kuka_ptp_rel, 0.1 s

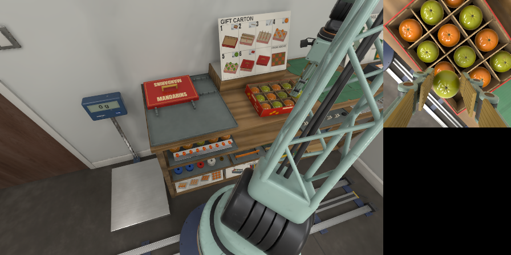R joints 64 28 112 1 40 -90, 329 -606 125, 1 2 -100, 42 -91 -2, 51. Torso joints 78. Camera 44 171 640, 53 -32 -79, -52 -86 0

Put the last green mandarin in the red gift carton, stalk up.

PTP_REL {A1 0.84, A2 0.83, A3 -1.28, A4 0.00, A5 0.45, A6 -0.84}
GRIP(49.0)
